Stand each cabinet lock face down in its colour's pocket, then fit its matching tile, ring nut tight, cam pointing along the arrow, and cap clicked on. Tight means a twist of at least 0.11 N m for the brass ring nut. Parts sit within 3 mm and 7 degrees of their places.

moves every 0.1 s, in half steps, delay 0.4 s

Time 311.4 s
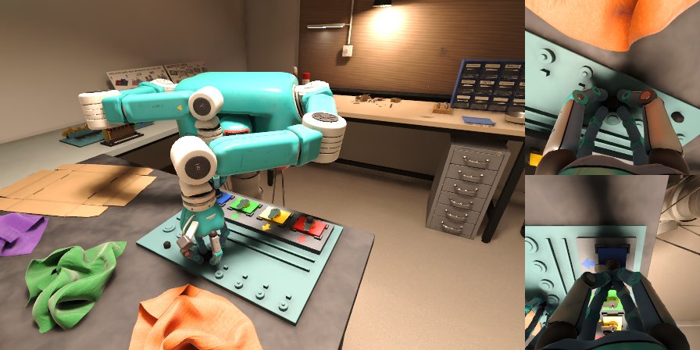C527 R467587409500600501597500525000t500494624i508500624m500507623r492500624e397538425 L472598353502600497423500437023t500518623i519500623m500482623r481500623e532549393

Lt500496500i495500500m500504500r505500500
Lt500496500i495500500m500504500r505500500
Lt500496500i495500500m500504500r505500500
L500498502t500501500i499500500m500503500r501500500
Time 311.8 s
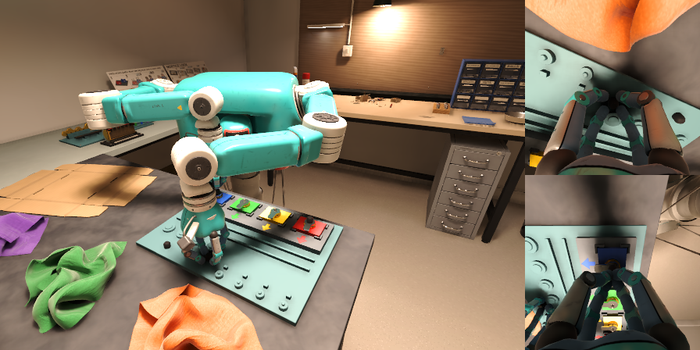C527 R467587409500600501597500525000t500494623i508500624m500507623r492500624e397538425 L473598353502600497423500437018t500515623i516500623m500484623r484500623e532549393

Rm500494497 Lt500497498i494500497m500505497r506500497
Lt500494496i489500493m500510494r511500493
Rr505500497 Lt500490495i486500492m500513493r514500492
Lm500512494
Rt500504498 Lt500492496m500511494
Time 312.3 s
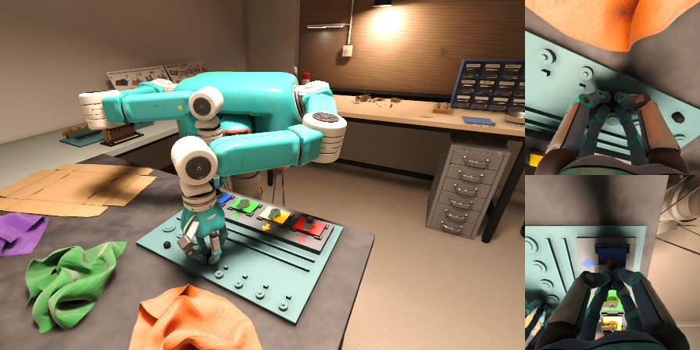C527 R467587409500600501597500525000t500493623i508500624m500507623r492500624e397538425 L473598353502600497423500437012t500513624i513500624m500487624r487500624e532549393

hold
hold
L500484502
Ri495500497 L502468502
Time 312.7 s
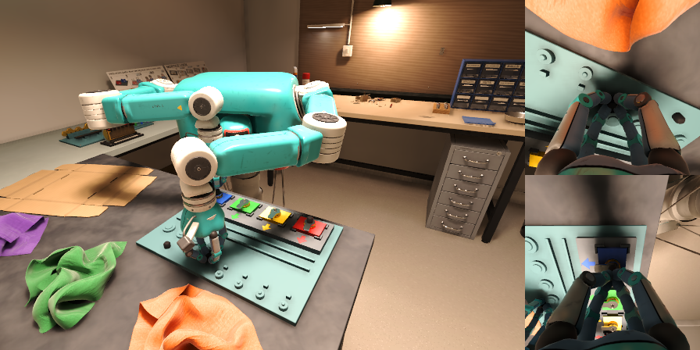C527 R467587409500600501597500525000t500494623i508500624m500507624r492500623e397538425 L473598353502600497423500437010t500512622i512500623m500488623r488500623e532549393

L505452505
L510444510500504500500
L522454523500510500500
L536470534500512500500
L554484545500518500500
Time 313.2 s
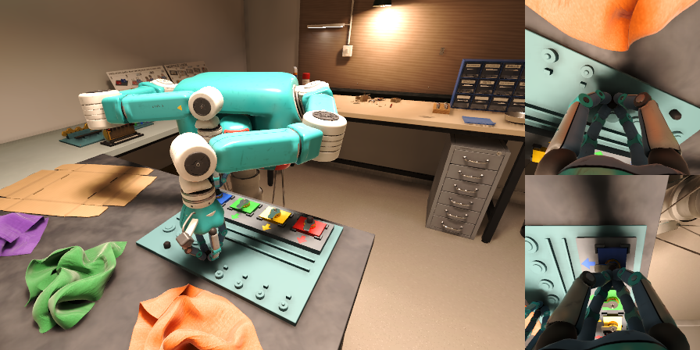C527 R467587409500600501597500525000t500493623i508500624m500507624r492500623e397538425 L473595353502600497423500437010t500512622i512500623m500488622r488500623e532548393

L565492553500522500500
L570496559500524500500
L570496559500524498500
Rt500503498 L570496559500524498500
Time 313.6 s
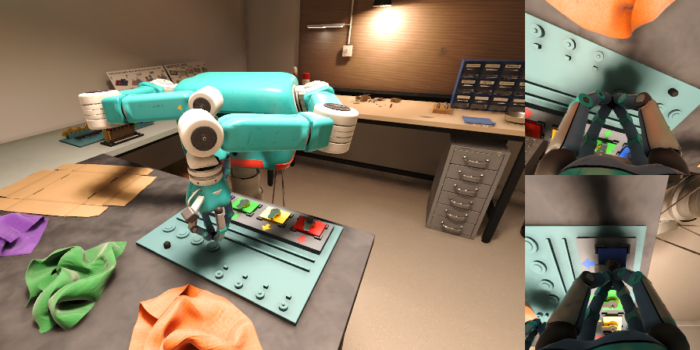C527 R467587409500600501597500525000t500493623i508500624m500507624r492500623e397538425 L477586357502600497419500441010t500512622i512500623m500488622r488500623e539544392

L568496558502522498500
L561498551502520500500
L551502543500518500500
L537502532500512498500
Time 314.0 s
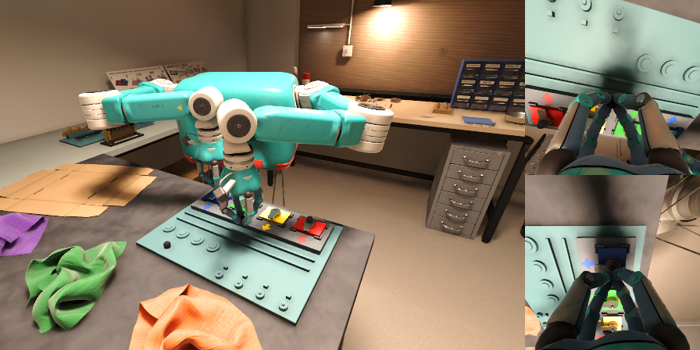C527 R467587409500600501597500525000t500494623i508500624m500507624r492500623e397538425 L492586370502600497410500456010t500512622i512500623m500488622r488500623e558545393

L524504521502508498500
L514502513
L507500507500502500500
hold
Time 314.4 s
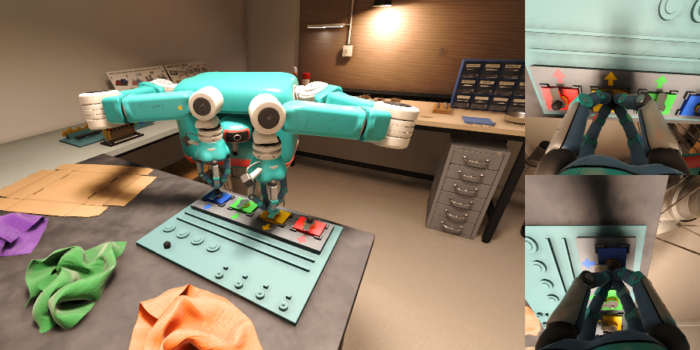C527 R467587409500600501597500525000t500493623i508500624m500507624r492500623e397538425 L505587381502600497404501471010t500512622i512500623m500488622r488500623e573545398

hold
hold
hold
hold
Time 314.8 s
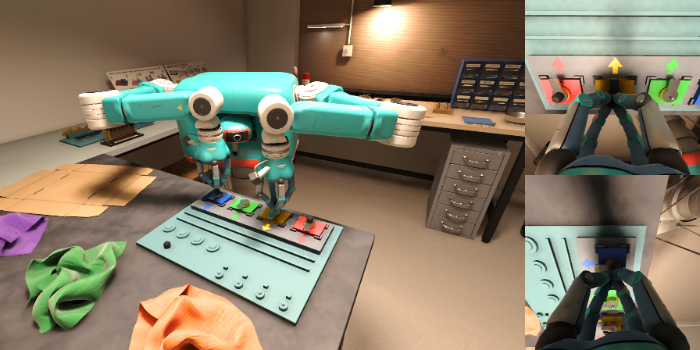C527 R467587409500600501597500525000t500493623i508500624m500507624r492500623e397538425 L508588384502600498403502474010t500512622i512500623m500488622r488500623e577545400

L499504506
L497508507
L497510506
L500508502
L500506502
hold
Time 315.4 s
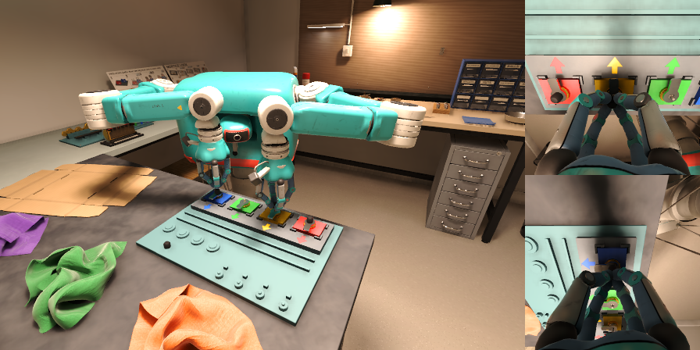C527 R467587409500600501597500525000t500493623i508500624m500507624r492500623e397538425 L508589385503600498403502475010t500512622i512500623m500488622r488500623e577545400

L500500502
hold
hold
hold
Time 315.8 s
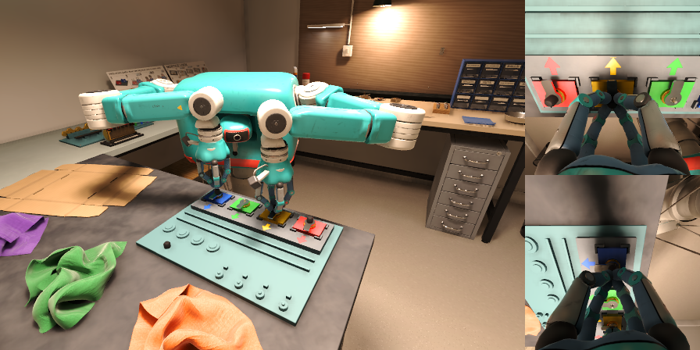C527 R467587409500600501597500525000t500493623i508500624m500507624r492500623e397538425 L508591385503600498403502475010t500512622i512500623m500488622r488500623e576546399

hold
R494498491t500502498i497500498m500496497r503500498 Lt500496498i493501497m500506497r507501497
R488498477t500495499i504500499m500503498r496500499 L502496502t500499500i499500500m500501500r501500500
R478498457t500488500i511500500m500511500r489500500 L502494500t500502500i502500500m500499500r498500500
R467496439t500487500i513500500m500513500r487500500 Lt500503500i503500500m500497500r497500500
R458496421i510500501r490500501 L500494502t500504499i504500499m500496499r496500499
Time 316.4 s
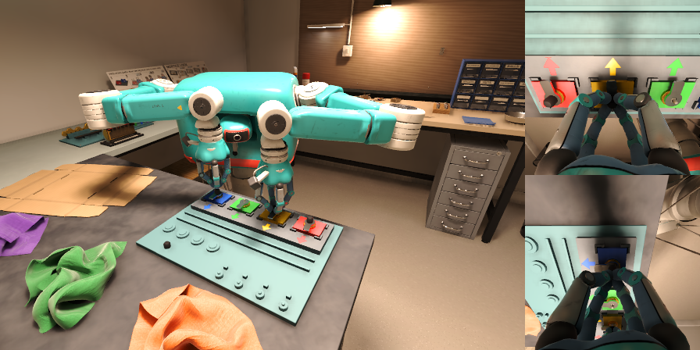C527 R467587409500600501597500525000t500493623i508500624m500507624r492500623e397538425 L508591385502600498403502475010t500512622i512500623m500488622r488500623e576547399

R453498407t500496500m500506500 L500492502t500505500i506500500m500494500r494500500
R450498403i501500500m500502500r499500500 L500486502500500502500r495500500
R451498405t500501501 L502480502499500504500t500497501i496500500m500503501r504500500
R457504416 L502482502i495500500m500504500r505500500
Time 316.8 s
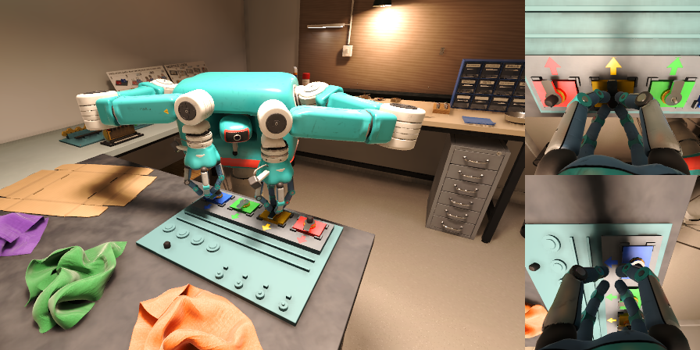C527 R461587398500600501597500525020t500482622i517500623m500516623r483500623e395539425 L508590385503600498403502475015t500514623i514500623m500486623r486500623e576546399

R465514430i499500500m500499500r501500500 L502486502
R473526448 Lt500495500i495500500m500505500r505500500
R482532466 L500494500t500495500i495500500m500505500r505500500
R491526482t500501500i499500500r501500500 Lt500495500i495500500r505500500
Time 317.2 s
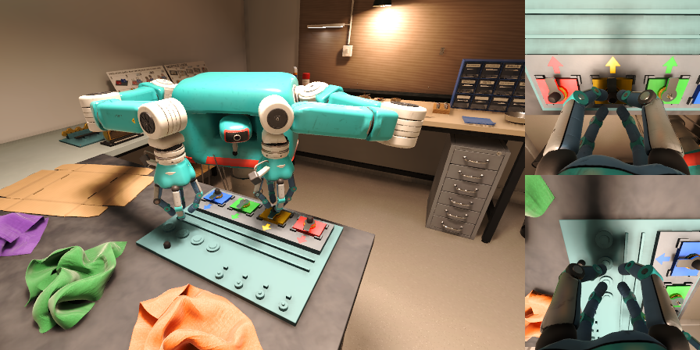C527 R451588376500600501597500525026t500480623i520500623m500519623r480500623e397540425 L508588385501600497403500475020t500516623i517500623m500483623r483500623e577545400

R495516493 L500498502t500495500i494500500m500505500r506500500
R498506498 L500502502t500495500i494500500m500505500r506500500
L500504502t500494500i494500500m500505500r506500500
L502504502t500495499m500506499
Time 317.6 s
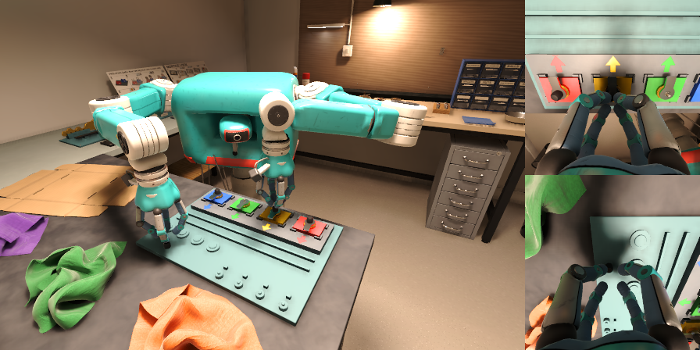C527 R446594366500600501597500525024t500481623i519500623m500519623r481500623e402542424 L508586385501600498403500475008t500510623i511500623m500488623r489500623e577545400

L502506502t500495497i493500496m500506497r507500496
L500510502t500493496i490500495m500508496r510500495
L500514502t500489494i486500492m500513493r515500492
L502516500t500490495i487500493m500512494r513500493
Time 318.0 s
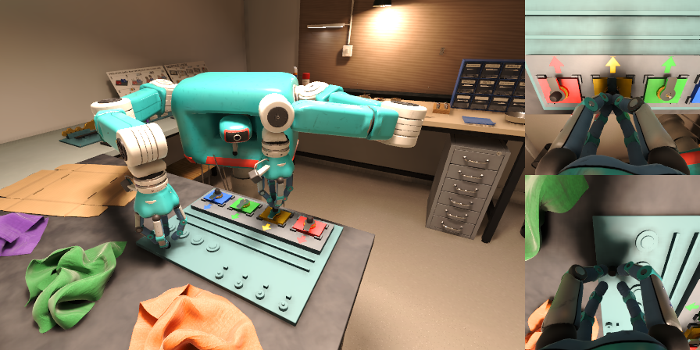C527 R445596365500600500597500525023t500482623i518500623m500518623r481500623e403544424 L508587385501600498403500475002t500507625i508500625m500491624r492500625e577545400

L502520500
L502520500m500511494
L500522500
hold
